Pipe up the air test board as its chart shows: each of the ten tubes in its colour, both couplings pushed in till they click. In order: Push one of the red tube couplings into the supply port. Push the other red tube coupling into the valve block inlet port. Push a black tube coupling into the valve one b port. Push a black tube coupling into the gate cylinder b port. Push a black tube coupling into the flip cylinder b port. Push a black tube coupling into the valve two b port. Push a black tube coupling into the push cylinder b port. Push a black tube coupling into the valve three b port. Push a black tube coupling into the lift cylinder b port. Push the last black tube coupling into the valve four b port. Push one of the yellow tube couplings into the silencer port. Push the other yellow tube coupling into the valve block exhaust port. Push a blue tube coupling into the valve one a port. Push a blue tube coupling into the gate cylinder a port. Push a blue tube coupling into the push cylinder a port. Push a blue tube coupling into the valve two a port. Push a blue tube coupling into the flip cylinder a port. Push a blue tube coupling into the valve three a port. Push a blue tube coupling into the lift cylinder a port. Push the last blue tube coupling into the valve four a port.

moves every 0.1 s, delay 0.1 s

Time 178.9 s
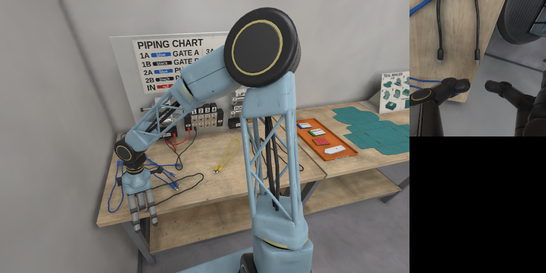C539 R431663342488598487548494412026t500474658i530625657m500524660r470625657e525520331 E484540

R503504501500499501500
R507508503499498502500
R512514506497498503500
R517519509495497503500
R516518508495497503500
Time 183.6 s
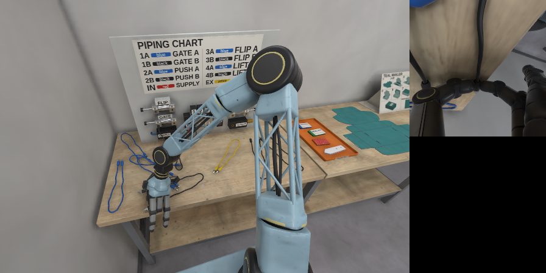C539 R439683346468590470553490416006t500483657i530597676m500512660r470600674e544540358 E484540

R500483500t500515490i500497501m500475483r500496502
R500472502500502500500t500512493i500495502m500480488r500495502
R500465507500505500500t500509495i500494502m500485491r500494503
R500462515500511500500t500508495i500497501m500486492r500496501
R500463524500518499500t500510494i500501500m500483490r500499500e509474466
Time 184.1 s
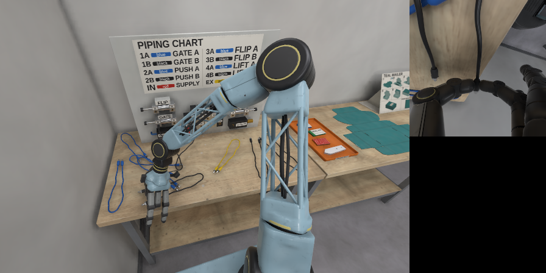C539 R439670348466590472548491413006t500482658i530591677m500512660r470593677e550532349 E484540

R500465535500526499500t500512493m500481488r500501499e502472462
R500468542500531499500t500514492i500502499m500478486r500502499
R501470545500533499500t500515490i500501499m500476483r500502499
R501471546500534498500t500517489m500474481
R499470546500535498500
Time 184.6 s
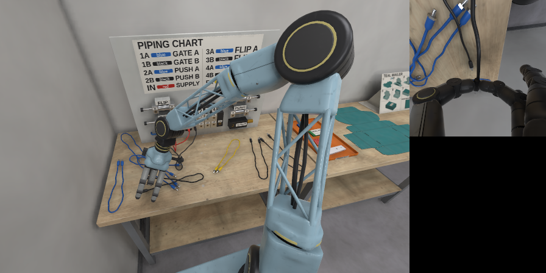C539 R439652369459591492496489401006t500482658i530593677m500512660r470593677e547518328 E484540

R498471545500535498500t500518488m500472481
R499472543500533499500
R499473541500531499500
R500474541500530498500
R499474541500530498500
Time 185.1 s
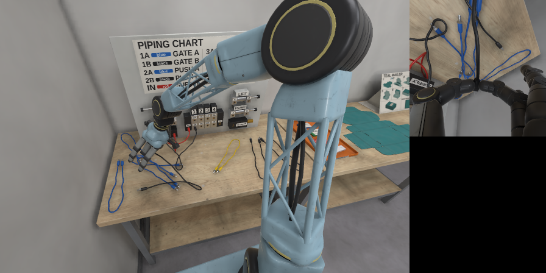C539 R438636393463592515438488422006t500482658i530594676m500512661r470594676e534512315 E484540

R498474541500530498500
R498474543500531498500
R498478545500529499500
R496485544500524499500
R496494540500517499500
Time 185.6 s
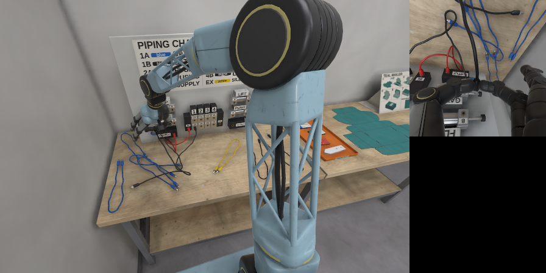C539 R438623417478593530406488467006t500482658i530594676m500512661r470594676e523514319 E484540

R494503536501509499500
R494508531501503499500
R495509525
R497506517t500518489m500474483
R498503509501500500500t500516490m500477485r500499501
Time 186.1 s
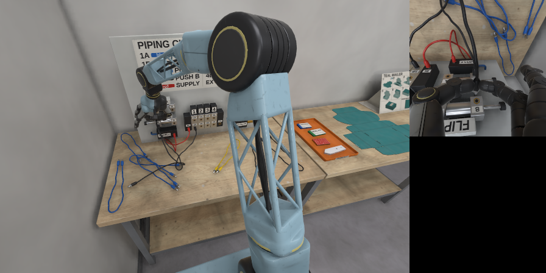C539 R435625434483593532403489478006t500482658i530594676m500512661r470594676e518521330 E484540

R499501504t500514491i500499501m500479487
Rt500511493i500497501m500484490r500497501
R500500501t500509494i500498501m500486492r500498501
Ri500499500r500500499
Ri500502500r500502499
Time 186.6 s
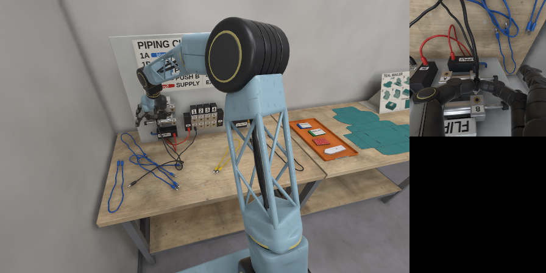C539 R434625436483593532403489478006t500482658i530592677m500512661r470592677e517522331 E484540

R500499500500500499500
R499496502501500497500
R498494504501499496500
R497494505501499496500
R498495505501500496500
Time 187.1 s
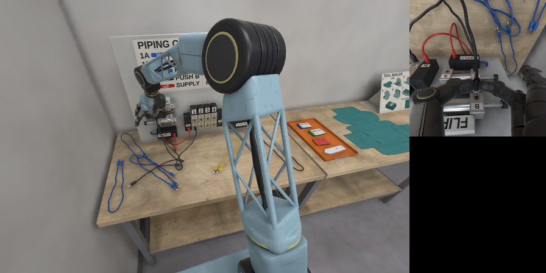C539 R434623437486593533403494478006t500482658i530594677m500512661r470594676e515522331 E484540

R498499504
R499501503
R501501502
hold
hold
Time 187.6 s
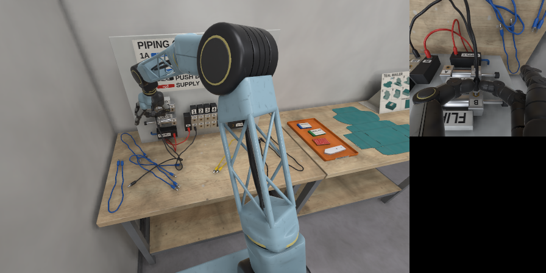C539 R433623439489593534403496478006t500482658i530594677m500512661r470594676e513523332 E484540

R500500500
hold
hold
hold
hold
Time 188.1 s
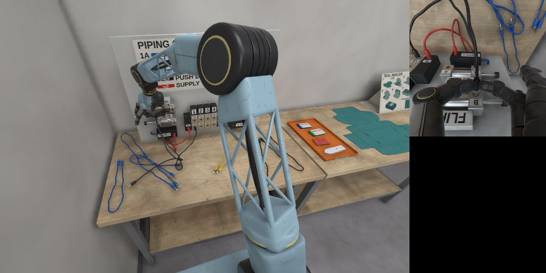C539 R433623439489593534403496478006t500482658i530594677m500512661r470594676e513523332 E484540

hold
R500500501498500499500
R499501503496499499500
R499502504496499499500
R500502503
R499501502
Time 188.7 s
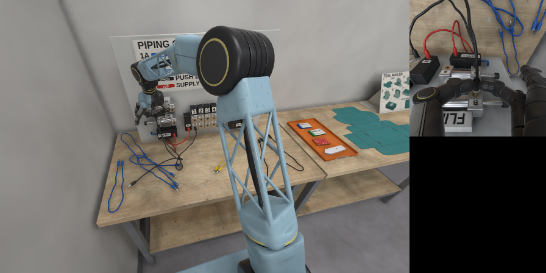C539 R433624440490595529403497477006t500482658i530594677m500512661r470594676e512526336 E484540

R499500503
R499498504
R499495505t500510494i500501499m500485491r500501500
Rt500512492m500483489
R499498504t500514491m500480487
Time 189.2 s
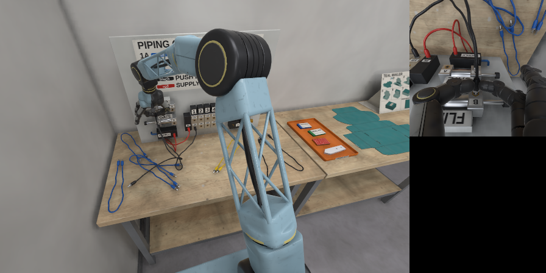C539 R432623442490595529403497477006t500482658i530594677m500512661r470594676e512526337 E484540

Rt500515490m500477485
Rt500517489m500475483
Rt500519488m500473481
hold
hold
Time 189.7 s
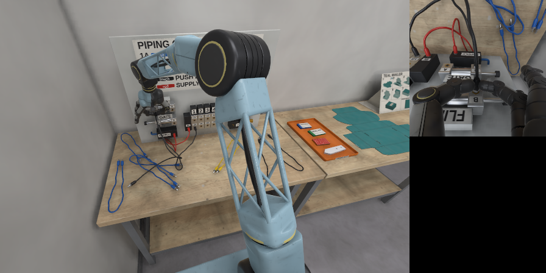C539 R432623442490595529403497477006t500482658i530595676m500512661r470595676e512527337 E484540

R499499504498500500500
R498499506496500500500
R498499507
R498499508
R498500509
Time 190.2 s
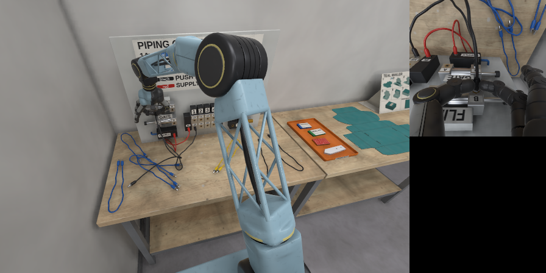C539 R432622443490596526403496477006t500483659i530595676m500512661r470595676e511529340 E484540

R498500508
R498500507
hold
Rt500518488m500472479
hold
Rt500514491m500478485
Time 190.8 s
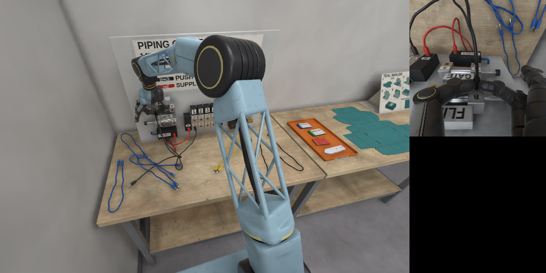C539 R432622445490596526403496477006t500483659i530595676m500512661r470595676e511529341 E484540

R498500505t500505498m500492496
R499500503t500499500m500500501
R499501501m500501500
R500501498t500499500m500502500
R501500495t500498500
R502498492t500496500m500504500
